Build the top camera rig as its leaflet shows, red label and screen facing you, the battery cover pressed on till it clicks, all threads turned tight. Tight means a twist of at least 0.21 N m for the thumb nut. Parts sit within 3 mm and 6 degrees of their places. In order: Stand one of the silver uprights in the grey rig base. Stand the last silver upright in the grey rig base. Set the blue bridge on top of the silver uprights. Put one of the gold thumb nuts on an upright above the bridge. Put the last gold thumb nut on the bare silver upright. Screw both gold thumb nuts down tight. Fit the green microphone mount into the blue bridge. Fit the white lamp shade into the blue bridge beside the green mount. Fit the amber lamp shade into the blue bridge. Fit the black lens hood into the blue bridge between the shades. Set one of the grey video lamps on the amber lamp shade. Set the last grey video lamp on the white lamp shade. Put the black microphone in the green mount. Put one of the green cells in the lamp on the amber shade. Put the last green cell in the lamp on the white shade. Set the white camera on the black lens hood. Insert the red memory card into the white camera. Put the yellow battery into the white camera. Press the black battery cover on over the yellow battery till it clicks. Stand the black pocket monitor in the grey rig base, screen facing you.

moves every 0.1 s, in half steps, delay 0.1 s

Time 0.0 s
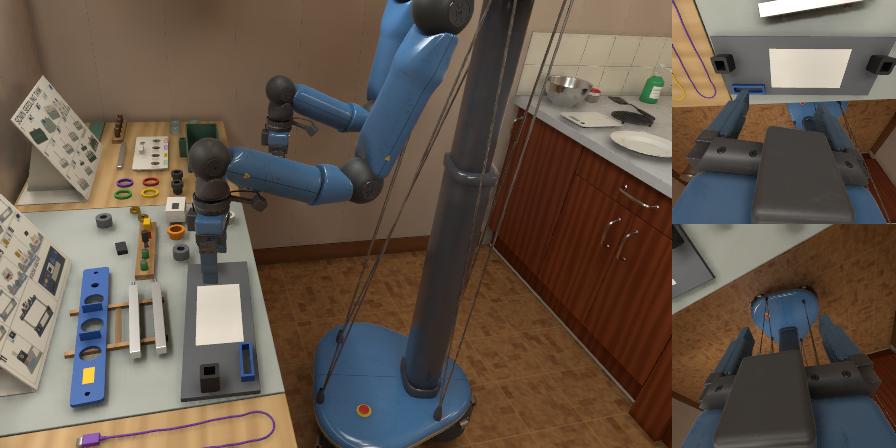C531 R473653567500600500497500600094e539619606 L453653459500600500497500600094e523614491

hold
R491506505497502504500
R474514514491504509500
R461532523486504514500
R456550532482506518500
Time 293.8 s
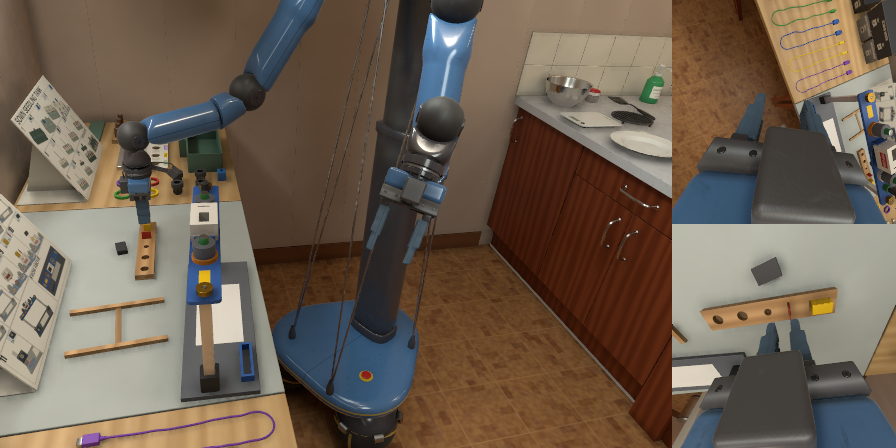C531 R388682541501600500473500596019e449603588 L531612418471581450405482527051e560612509

R497518506
R500504502
hold
hold
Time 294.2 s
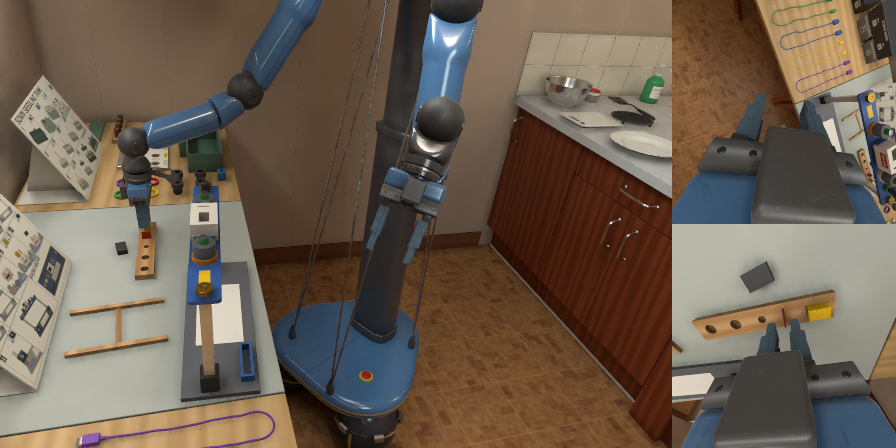C531 R387685542501600500475500597019e448603589 L531612418471581450405482527051e560612509

R500500500
hold
hold
hold
R500516500500498502500
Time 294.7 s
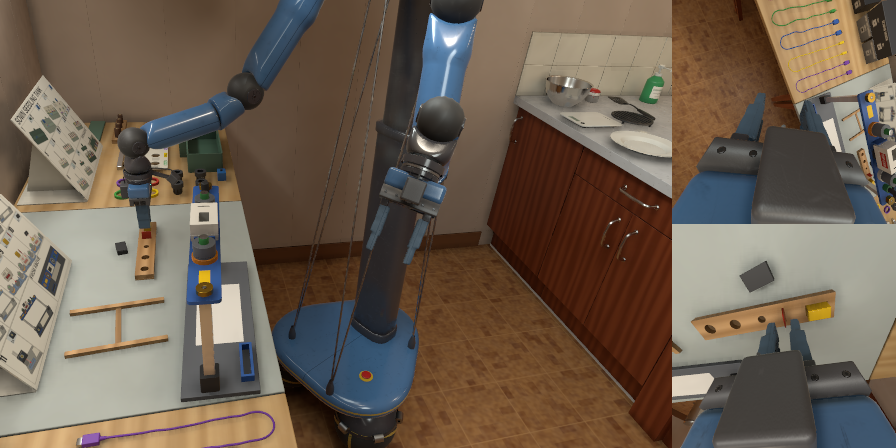C531 R387685542500600500475500597019e448603589 L531612418471581450405482527051e560612509

R500532500
R500534500498498500500
R500526500
R500516502
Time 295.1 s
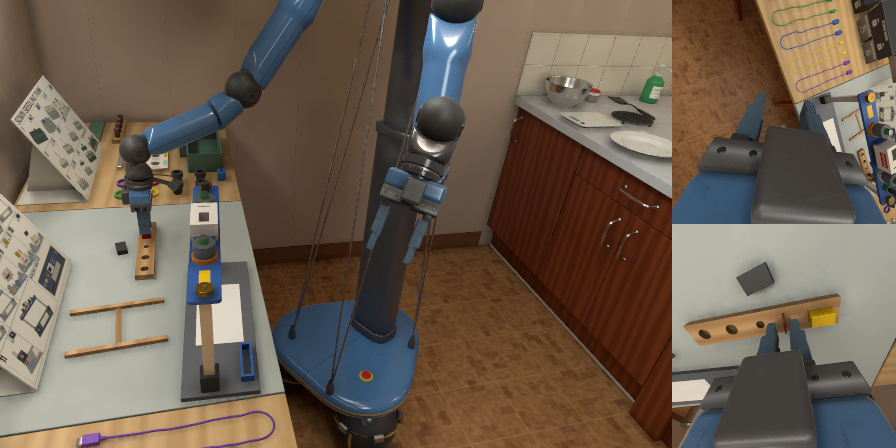C531 R387691542500600500474500596019e446601587 L531612418471581450405482527051e560612509

hold
hold
R500498500500500500480
hold
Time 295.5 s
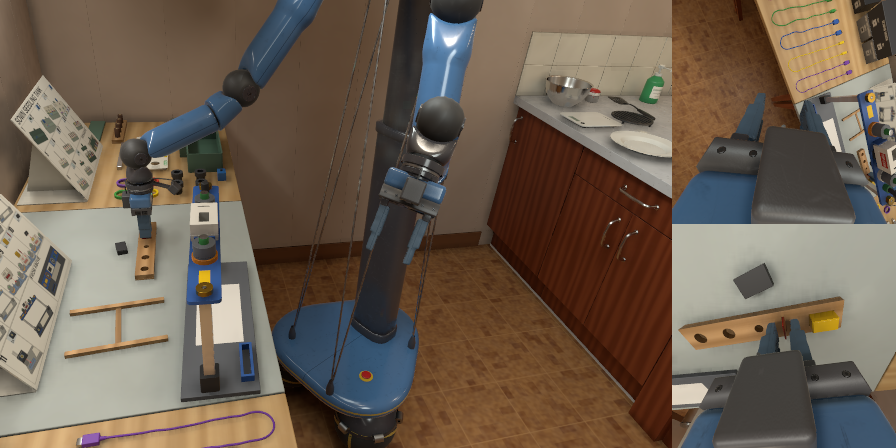C531 R387692542500600499474500596019e445601587 L531612418471581450405482527051e560612509

R500500500
hold
hold
hold
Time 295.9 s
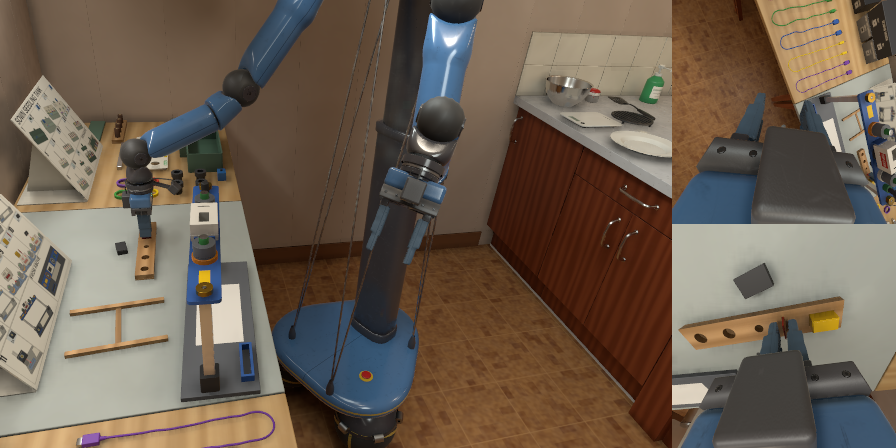C531 R387692542500600500474500596001e445601587 L531612418471581450405482527051e560612509

hold
hold
R500482500
R500464500
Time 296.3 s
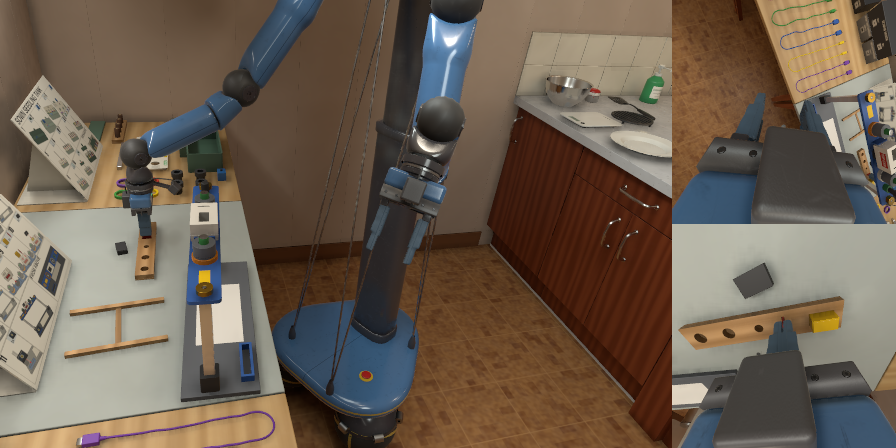C531 R387691542500600499474500596001e446602587 L531612418471581450405482527051e560612509

R502454498
R505448489
R510436466
R519428445
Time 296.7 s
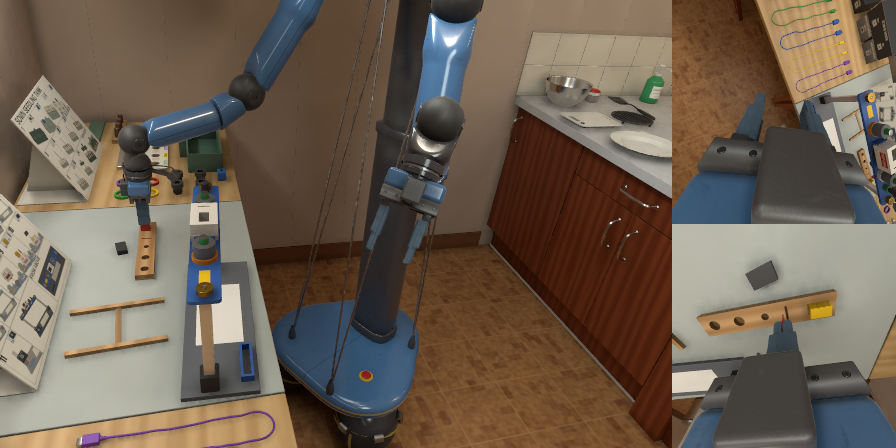C531 R388679539500600499474501597001e449604588 L531612418471581450405482527051e560612509

R525426428
R530432421502500498500
R534436419
R538438420
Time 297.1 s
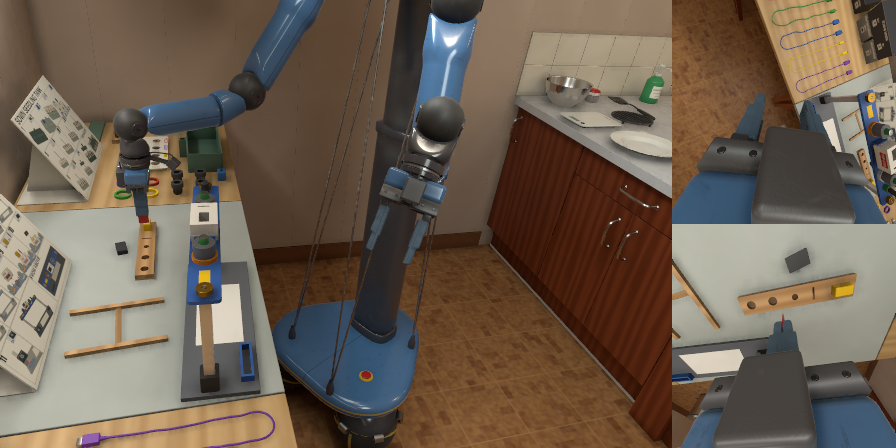C531 R395664522500600500474500596001e450600580 L531612418471581450405482527051e560612509

R542440420
R544440422502500498500
R546440423
R549438425
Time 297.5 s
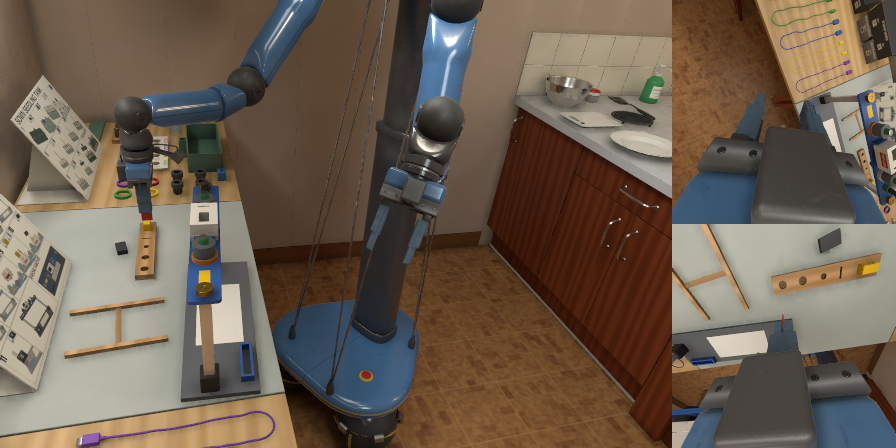C531 R404651505501600501474499597001e451593568 L531612418471581450405482527051e560612509

R547434429
R544428432500502500500
R540422438
R541418444498500502500
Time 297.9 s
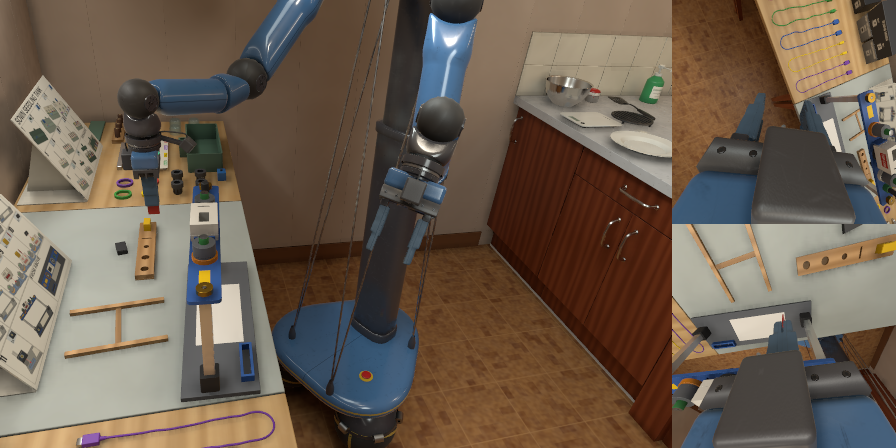C531 R413637491501600501475499597001e453587560 L531612418471581450405482527051e560612509

R550422451498502502500
R565430457498504500500
R580444461498504500500
R586458465498504500500
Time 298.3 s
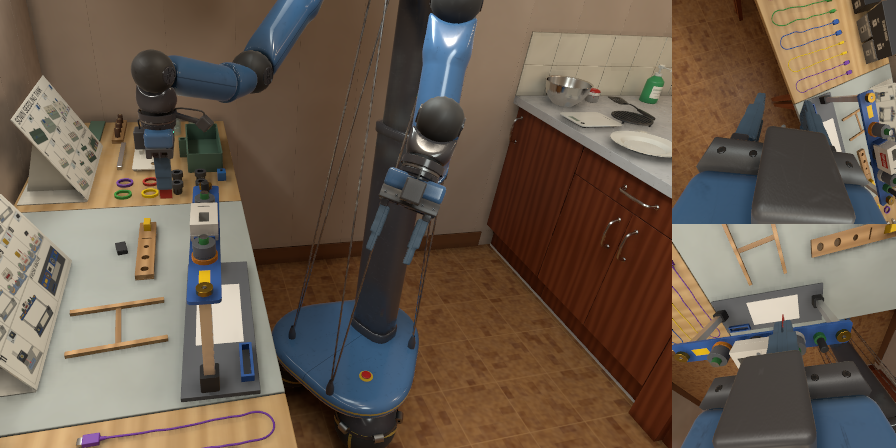C531 R428620480500600500477500597001e460580551 L531612418471581450405482527051e560612509

R581476473500504500500
R570492481500504498500
R549508488
R525520493
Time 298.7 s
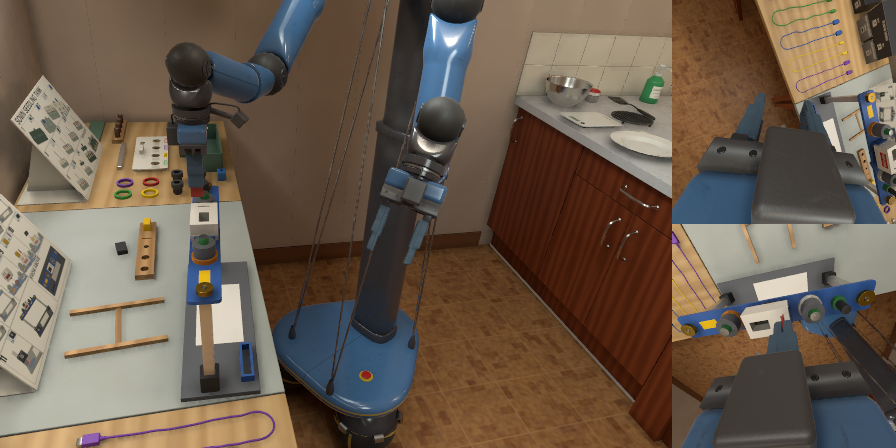C531 R443617475500600499479501598001e467580549 L531612418470581450405482527051e560612509

R510516499
hold
hold
hold
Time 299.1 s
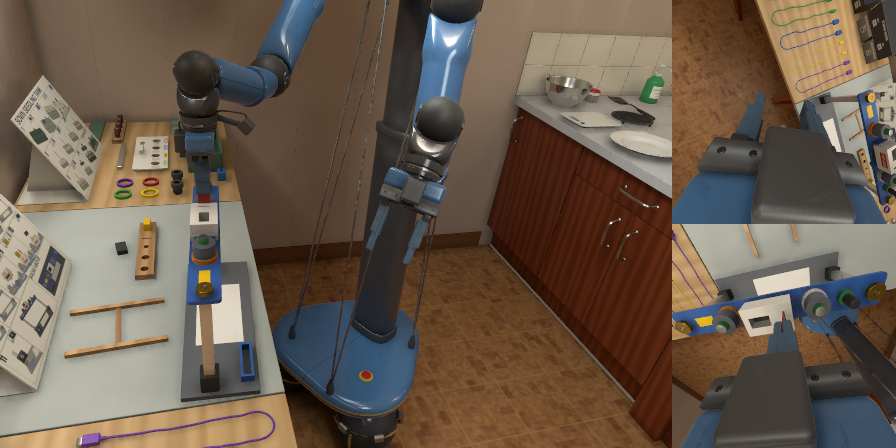C531 R445620475500600499479501598001e468581549 L531612418471581450405482527051e560612509

hold
hold
hold
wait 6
R500502500
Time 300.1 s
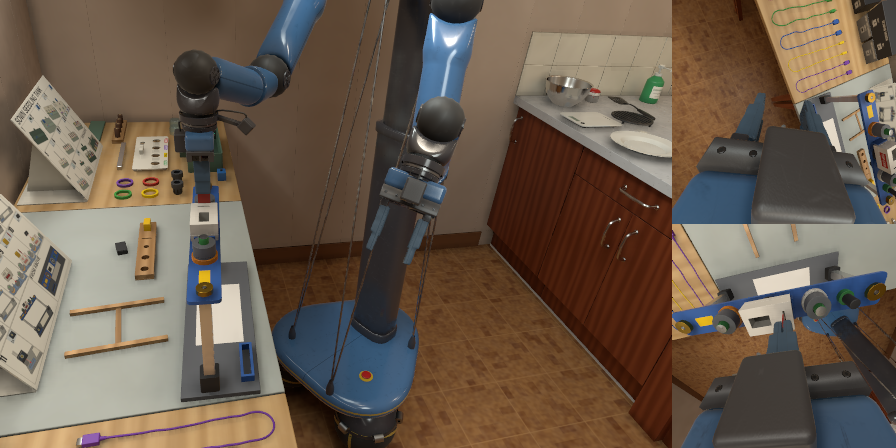C531 R445619475500600499479501598001e468581549 L531612418471581450405482527051e560612509

R498506502500502502500
R498508502
R500510500
R502512500
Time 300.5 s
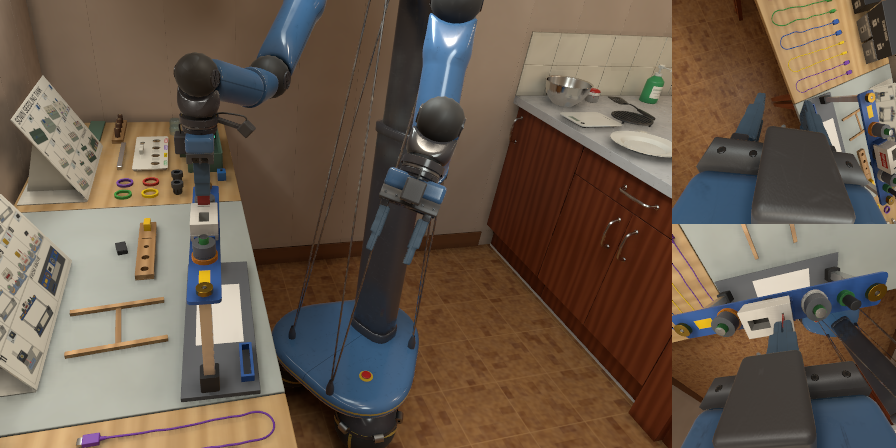C531 R444621475499600500480500598001e468581549 L531612418471581450405482527051e560612509

R502512500
R500508502
hold
hold
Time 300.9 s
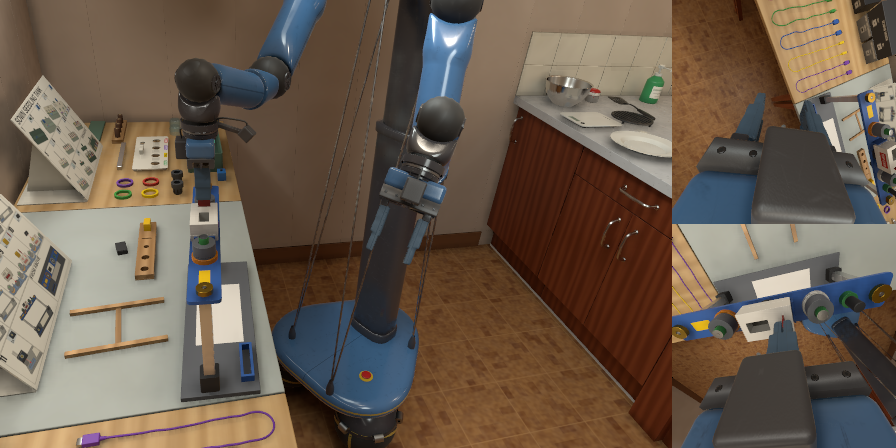C531 R445623475499600500480500598001e468582550 L531612418471581450405482527051e560612509

hold
R500510500
R500522500
R500522500
R500516500
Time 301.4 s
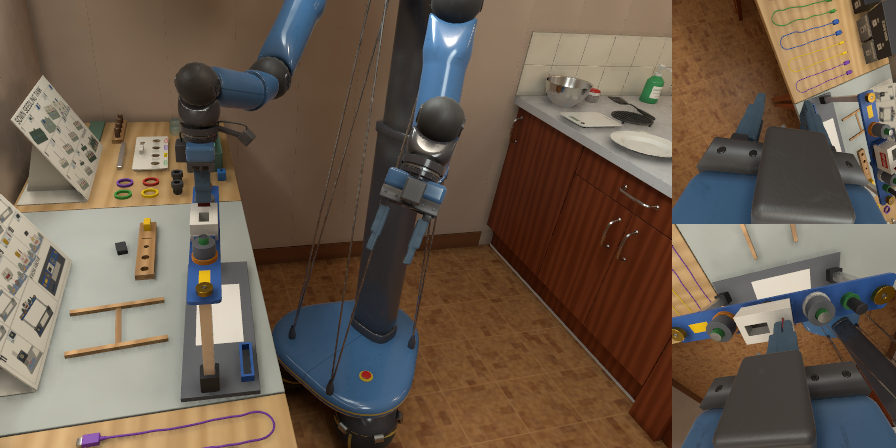C531 R445626475499600500480500598001e468583550 L531612418471581450405482527051e560612509

hold
hold
hold
R500502500500500500513
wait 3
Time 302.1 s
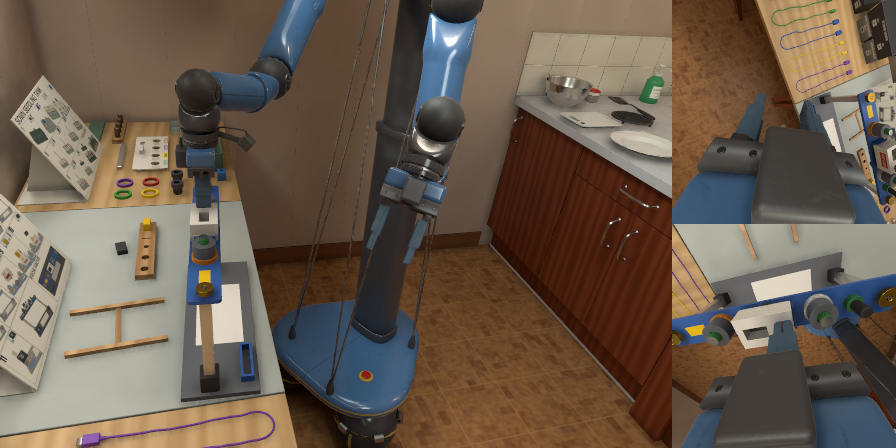C531 R444627475499600499480500598001e468583550 L531612418470581450405482527051e560612509

hold
hold
hold
hold
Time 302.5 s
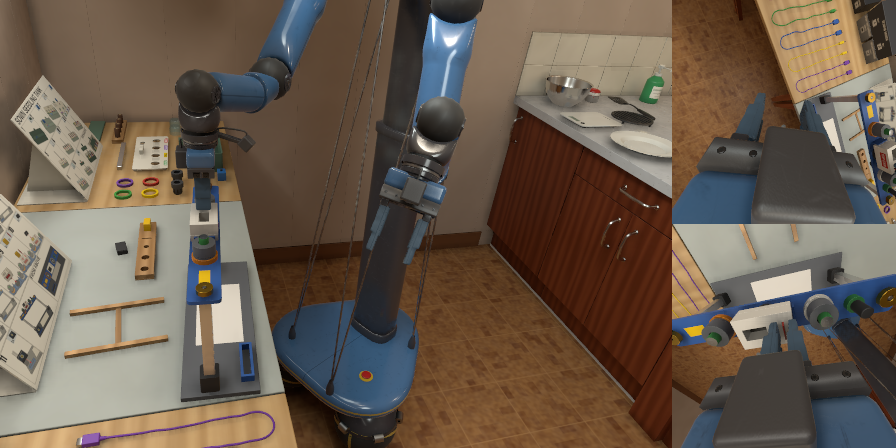C531 R444628475499600500480500598014e468583550 L531612418471581450405482527051e560612509

hold
R495466505
R483438510
R455458528
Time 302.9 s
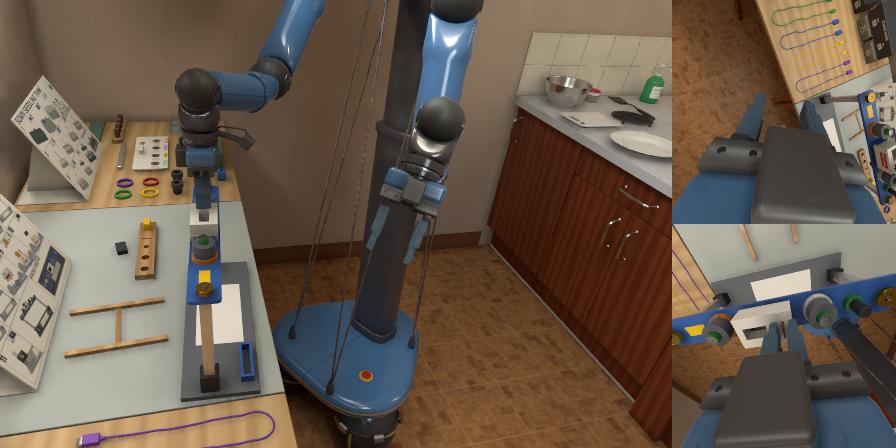C531 R444623475499600499480501598014e467582550 L531612418471581450405482527051e560612509

R430498548500498498538
R419524557
R419532559
R425540560
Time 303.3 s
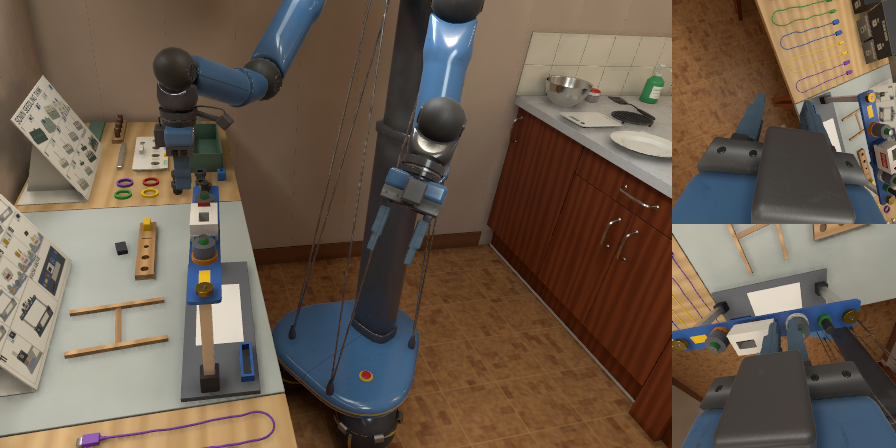C531 R429623485500600499479501598021e459587557 L531612418470581450405482527051e560612509

R431542561502498500500
R436546565
R440546568
R445548570
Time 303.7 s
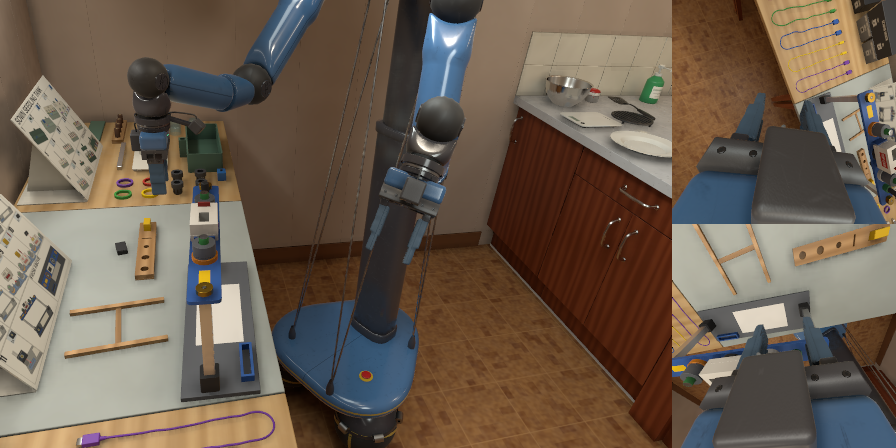C531 R413633499501600500478500598052e454593566 L531612418470581450405482527051e560612509

R447550573500498500500
R456552576
R464556577500498500500
R472562576500496502500
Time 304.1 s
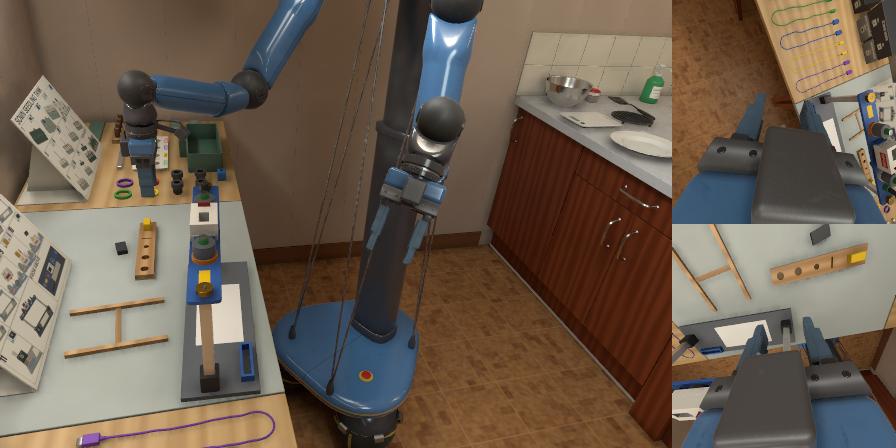C531 R403644515501600500477501597052e453600578 L531612418470581450405482527051e560612509

R475566572500496502500
R469566569
R460564568500498500500
R459562570
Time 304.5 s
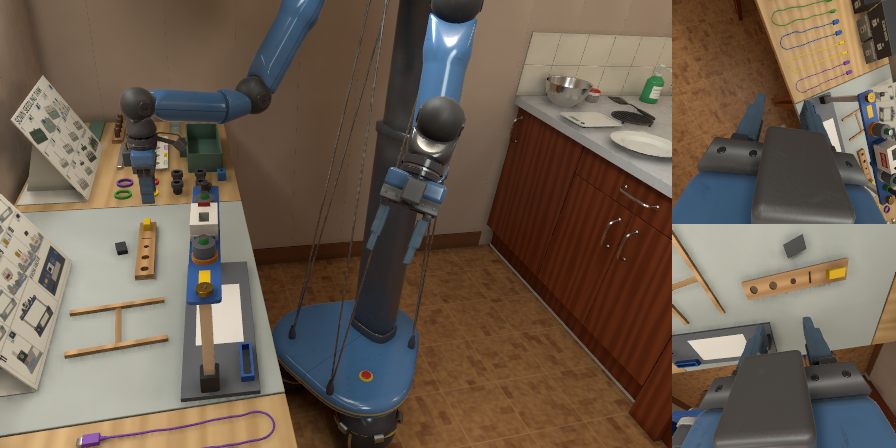C531 R396659531501600500475501597052e453605587 L531612418470581450405482527051e560612509

R461562572
R465562571502498502500
R468560567
R477556555500500502500
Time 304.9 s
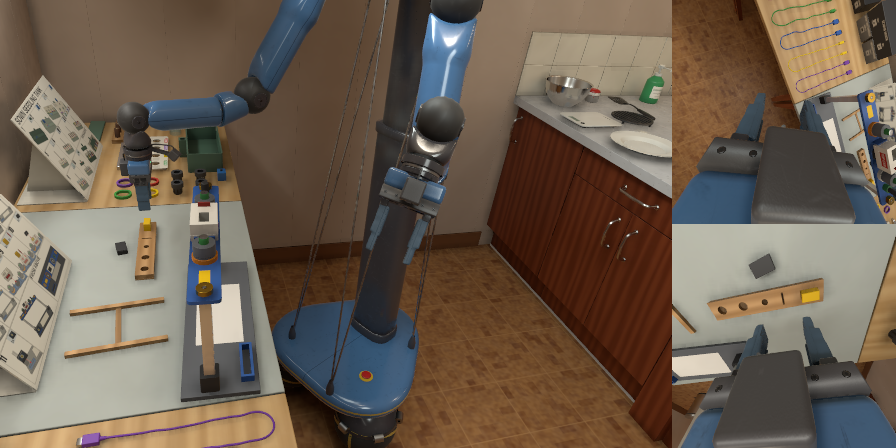C531 R387673546501600500473500596052e451607594 L531612418471581450405482527051e560612509

R486552544
R492544529
R494534515
R497518506
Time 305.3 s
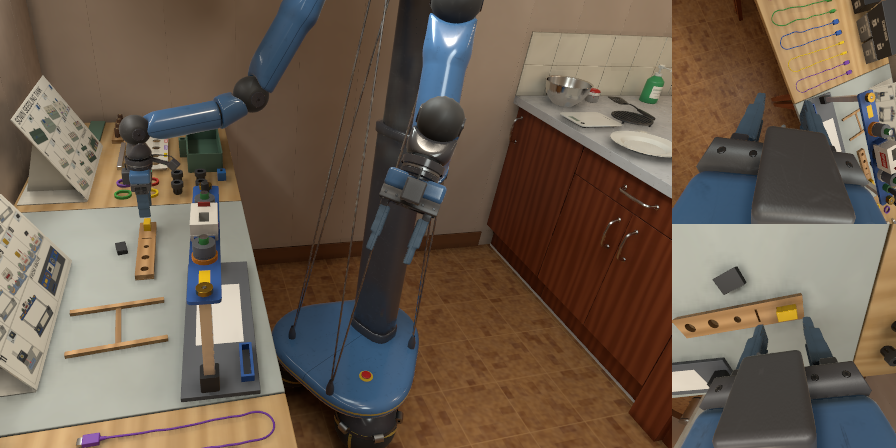C531 R384684555500600500474500596052e450607596 L531612418470581450405482527051e560612509

hold
hold
hold
hold
hold
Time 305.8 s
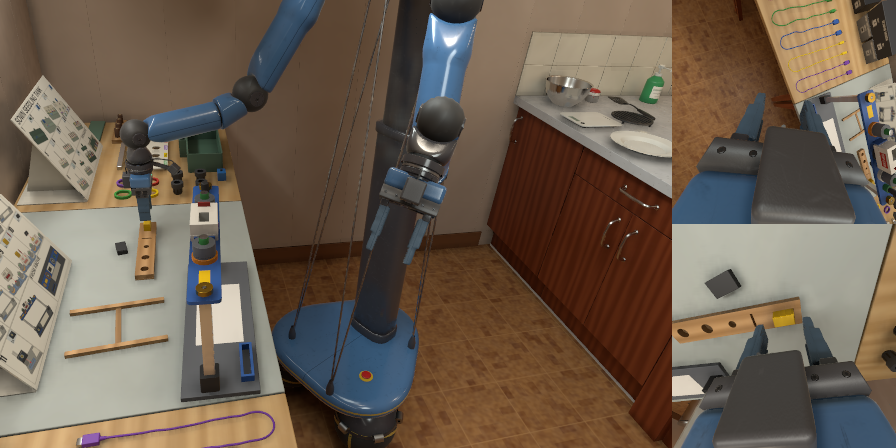C531 R384685555500600500474500596052e450607596 L531612418471581450405482527051e560612509

hold
R500516500
R500532500
R500534500
R498526500
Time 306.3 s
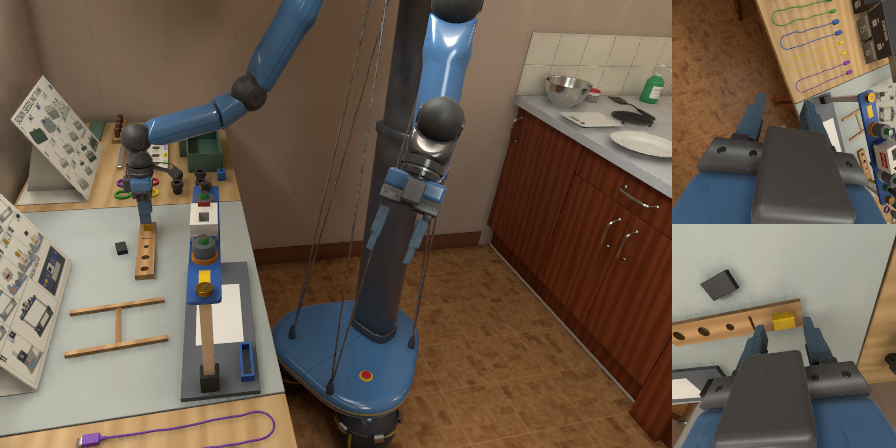C531 R384690555500600500474500596052e448606595 L531612418471581450405482527051e560612509

R500516500
hold
R500498500
R500498502500500500460
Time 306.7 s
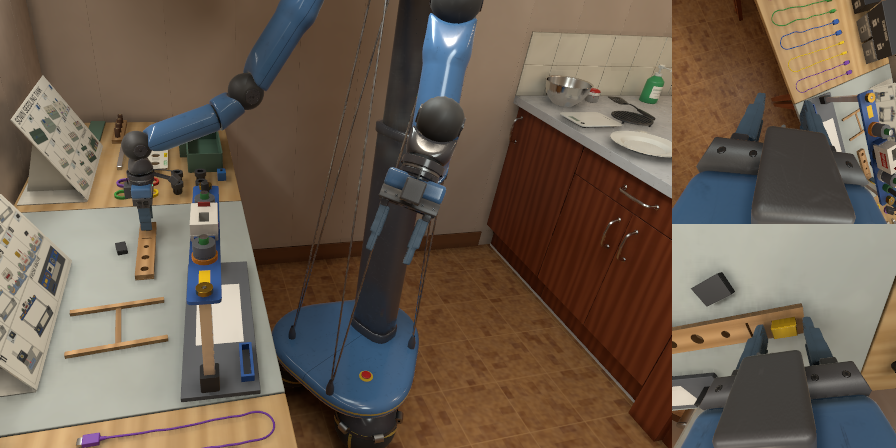C531 R384692555500600500474500596052e447605594 L531612418471581450405482527051e560612509

R500500502500500500460
R500500500500500500460
hold
hold
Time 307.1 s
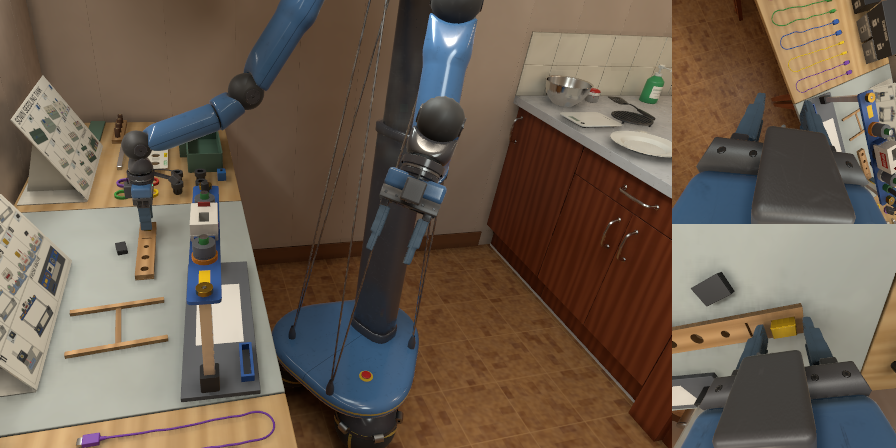C531 R384692555500600500474500596041e447605594 L531612418471581450405482527051e560612509

R500500500500500500460
hold
hold
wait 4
R500482500
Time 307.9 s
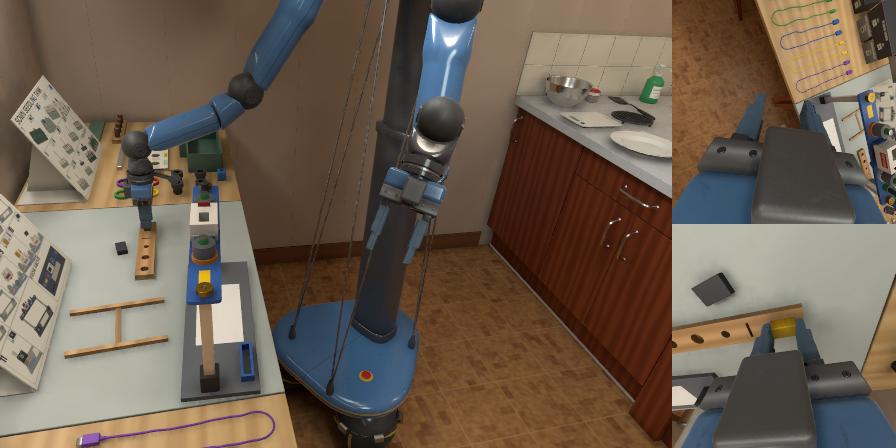C531 R384692555500600500474500596033e447605594 L531612418471581450405482527051e560612509

R500466500
R502458498
R505452493
R509440473
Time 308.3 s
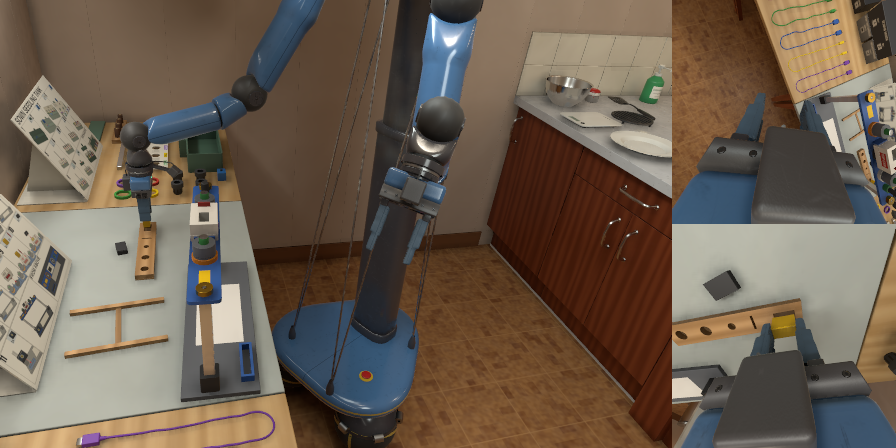C531 R384684555500600500474500596033e450607596 L531612418471581450405482527051e560612509

R516430452
R522428435500498498500
R525434426
R526438422
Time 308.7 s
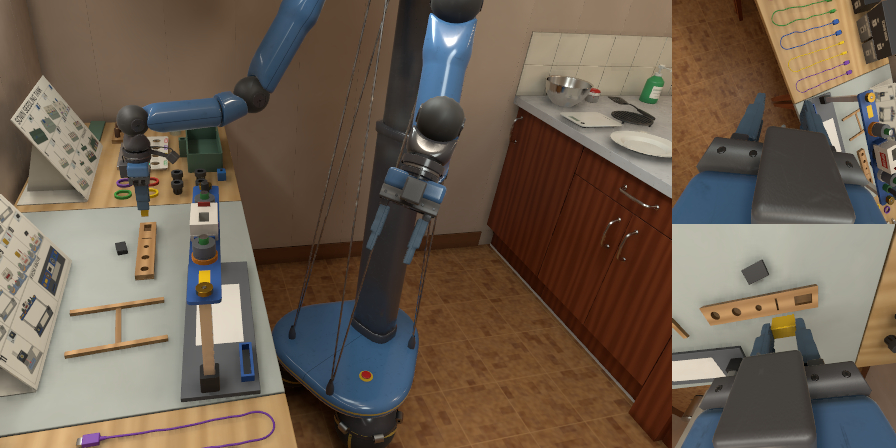C531 R388669541500600500473500596033e451606591 L531612418471581450405482527051e560612509

R528438422
R530440423
R530440423
R533438425
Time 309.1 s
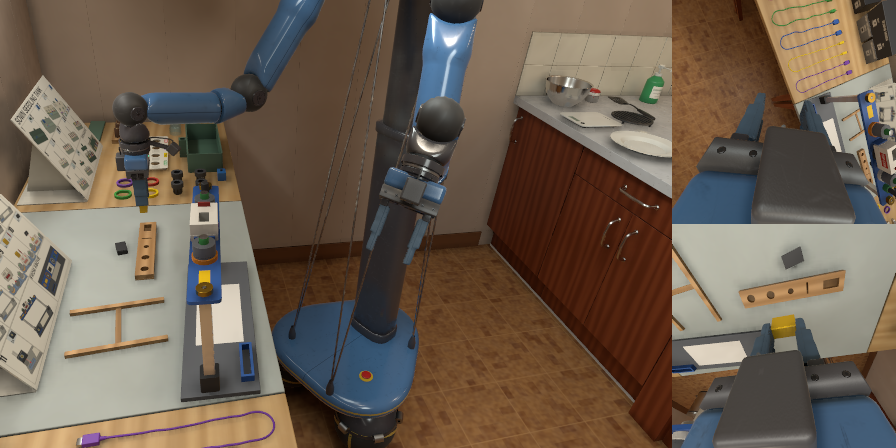C531 R395655524500600500473500596033e451601581 L531612418471581450405482527051e560612509

R537440425500502498500
R537440427
R539438428500502500500
R541436430
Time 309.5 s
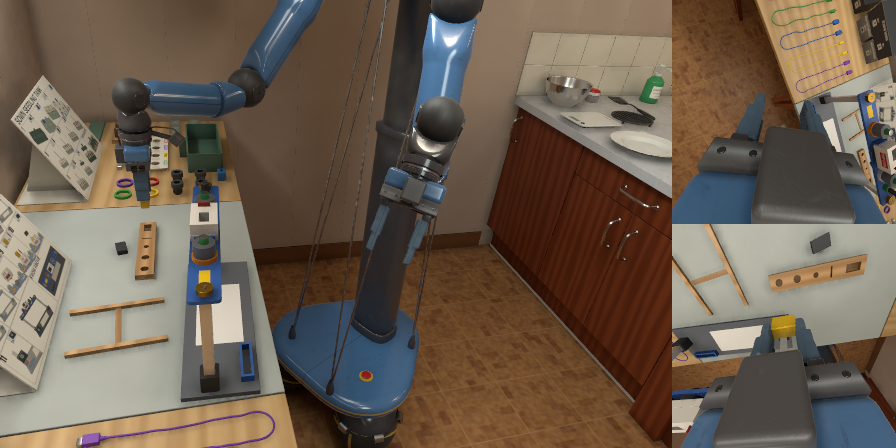C531 R402644510501600500474500597033e451596573 L531612418471581450405482527051e560612509

R542436432
R544436434500502500500
R546434435
R545436440
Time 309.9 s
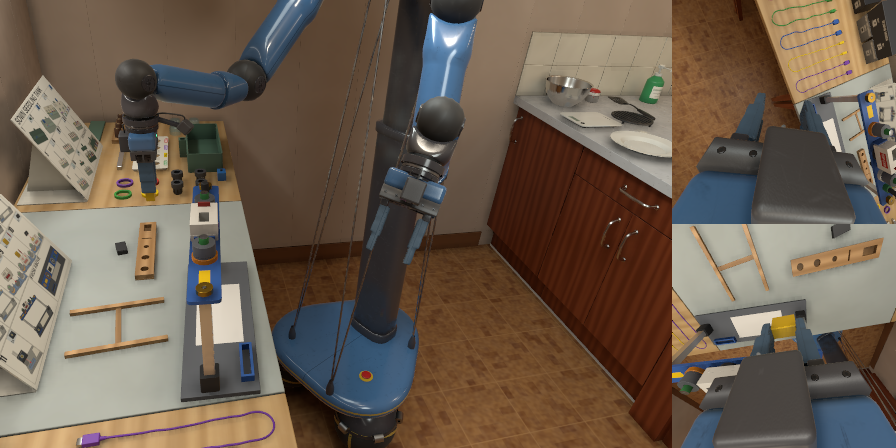C531 R412630495500600500475500597033e452588562 L531612418471581450405482527051e560612509

R544440448498502500500
R537450459
R526464470
R512480486
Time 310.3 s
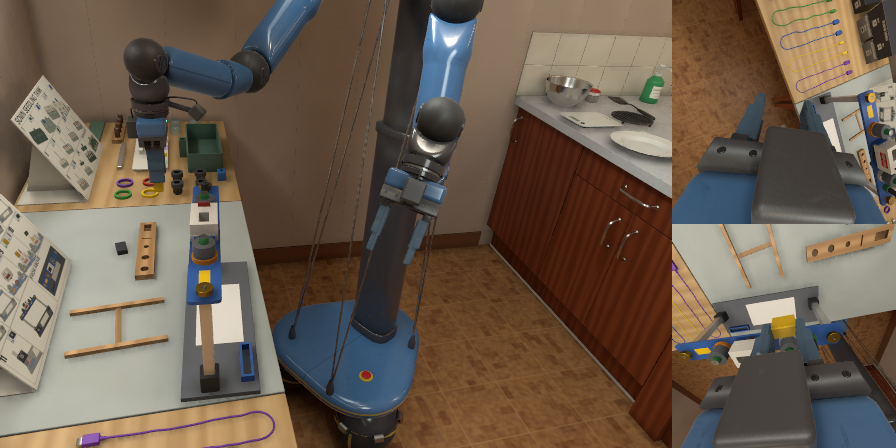C531 R421617483500600500476500597033e456579553 L531612418471581450405482527051e560612509

R504494497
hold
hold
hold
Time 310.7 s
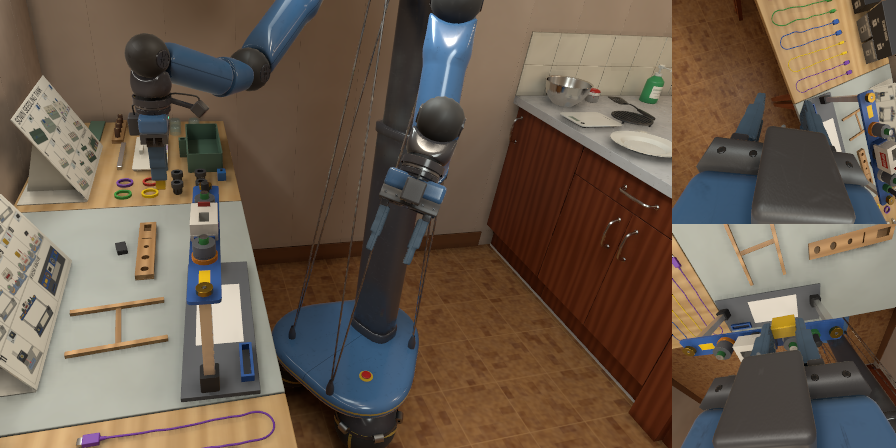C531 R421616483500600500476501597033e456579552 L531612418471581450405482527051e560612509

R500508500e498508498 L500510500e500510500
R500526500e498524498 L500526500e500528500
R500540500e500538500 L500540500e500540502
R500546500e500542500 L500546500e501542504
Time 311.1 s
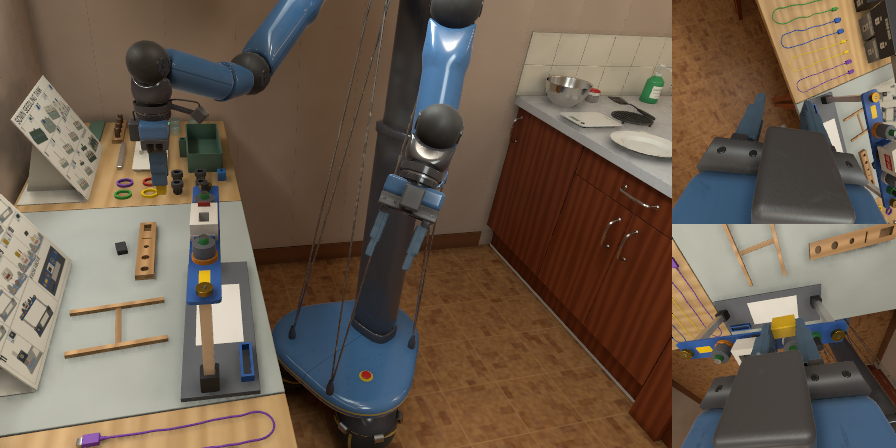C531 R421622483500600500476501597033e456584552 L531617418470581450405482527051e560617510

R500542500e500540500 L500542500e500540502
R500532502e498536498 L500532500e499538496
R500514502e498522498 L502514502e499524494
L502502502
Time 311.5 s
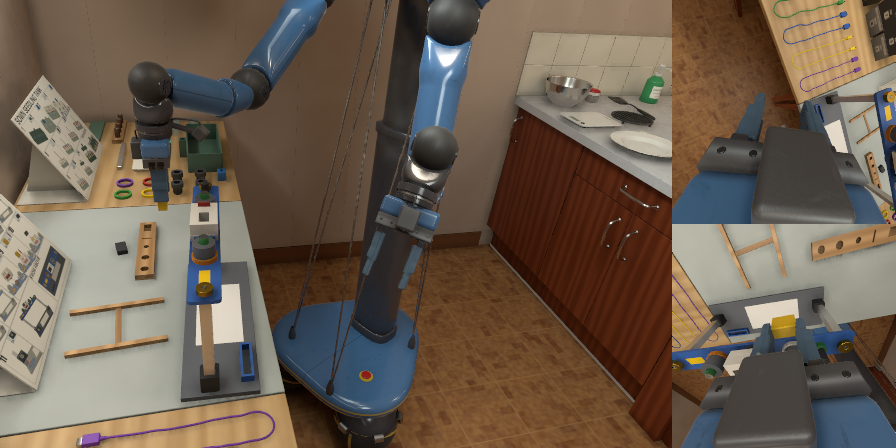C531 R421629483500600500476500597033e456590552 L531624418471582450405482527051e560624510

hold
hold
hold
R518480480
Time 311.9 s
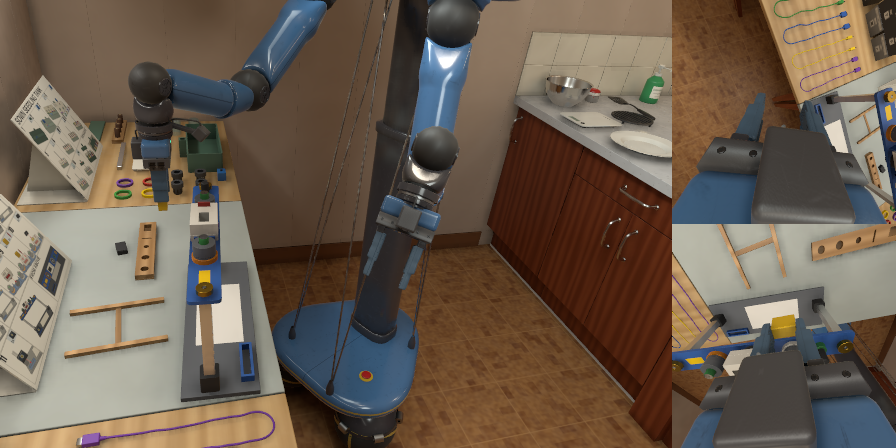C531 R421629483500600499476501597033e456591552 L531624418470581450405482527051e560625509

R537458459500502500500
R550448447498504502500
R555452444498504502500 L502500500
R564464449500504500500
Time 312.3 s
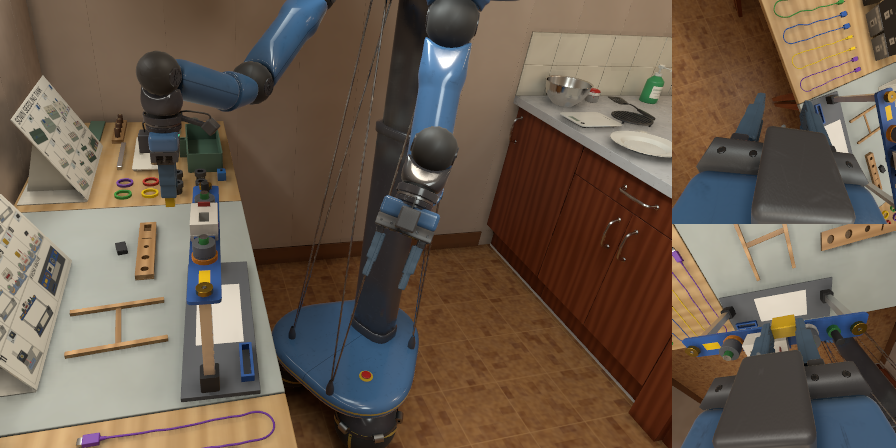C531 R431619472499600499478501598033e460582545 L531624418471581450405482527051e560625509

R569478459
R563494472500502498500
R550506481502500498500
R533514488
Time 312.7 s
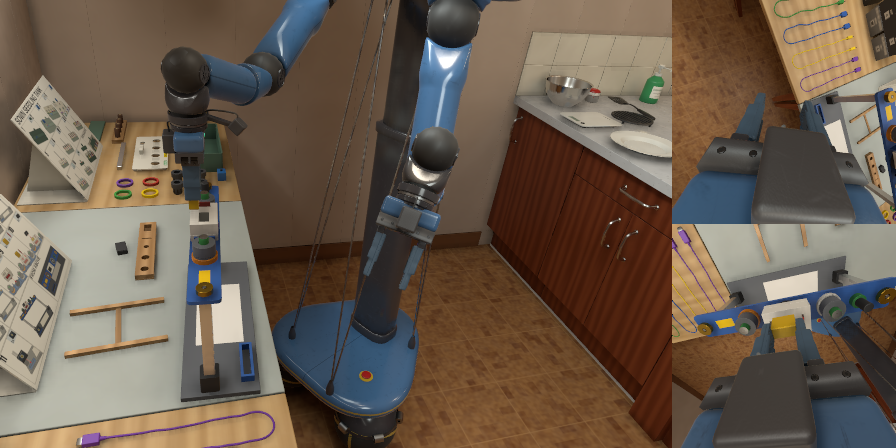C531 R445617465500600500480500598033e466577540 L531624418471581450405482527051e560625509

R517516494
R506512499
hold
hold
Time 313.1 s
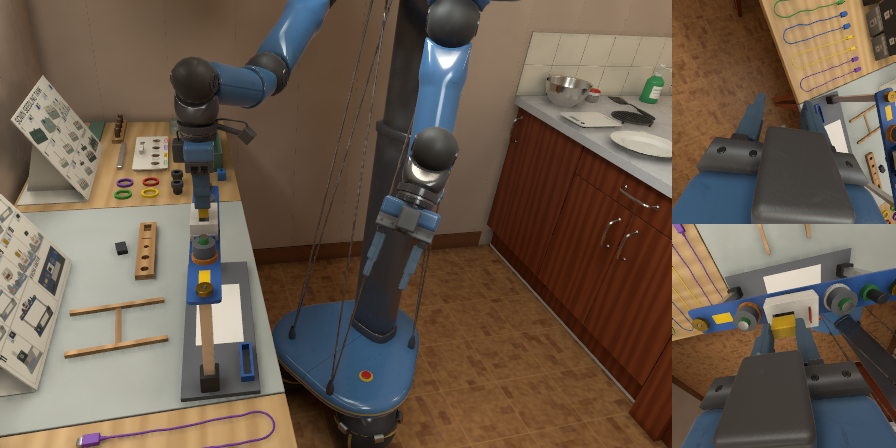C531 R447620465501600500479500598033e467577540 L531624418471581450405482527051e560625509

hold
hold
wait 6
R502502500
R502504500500502500500
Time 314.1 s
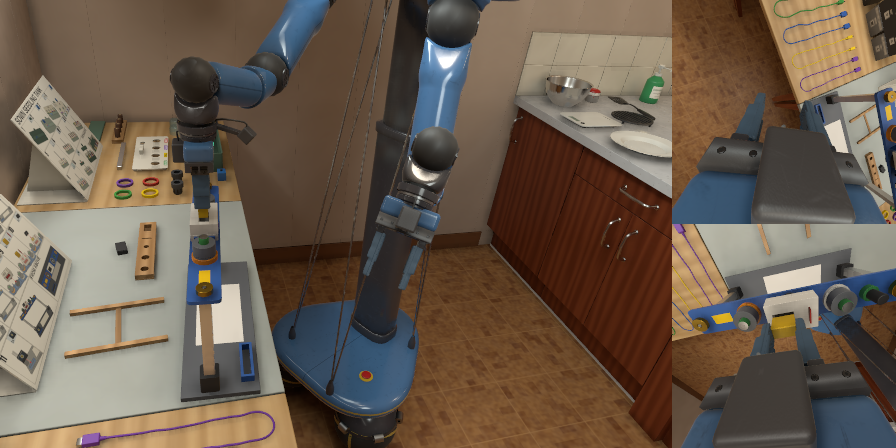C531 R447620465501600500479500598033e467577540 L531624418471581450405482527051e560625509

R500506502
R500510502
R500512500
R500510500
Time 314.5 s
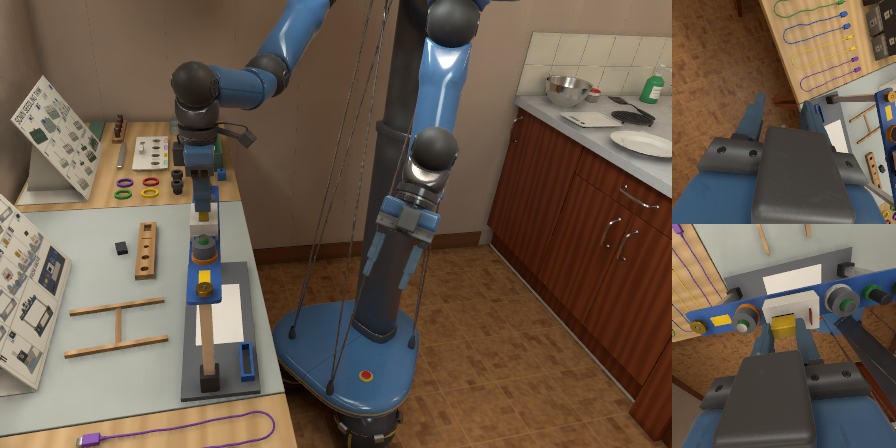C531 R447622465501600500480500598033e468578540 L531624418471581450405482527051e560625509

R500506500
hold
hold
hold
R500510502
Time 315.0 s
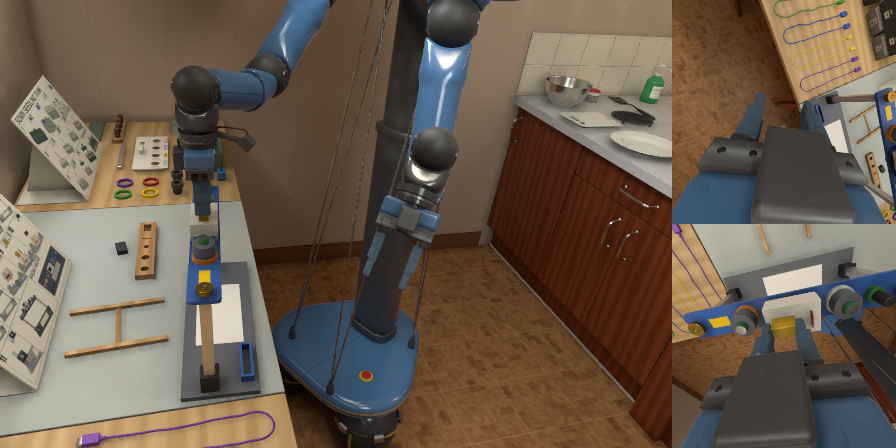C531 R447623465501600500480500598033e468578540 L531624418471581450405482527051e560625509

R500520502
R500522500
R500516500
hold
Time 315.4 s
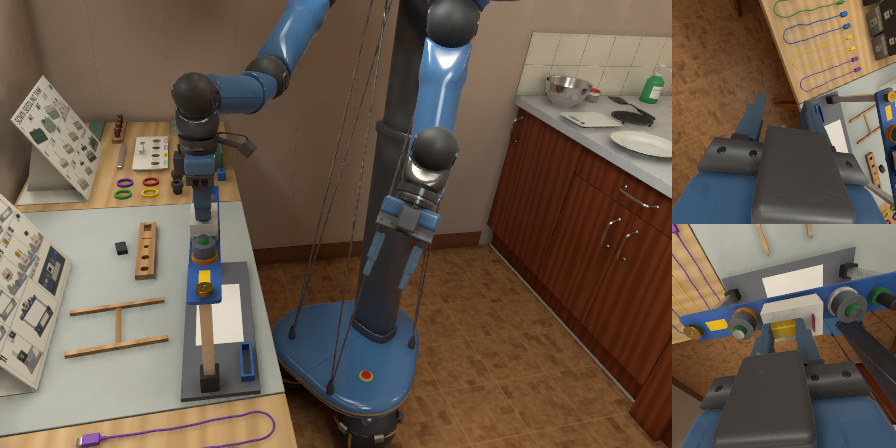C531 R447627465501600500480500598033e468579541 L531624418471581450405482527051e560625509

hold
R500502500500500500510
hold
hold
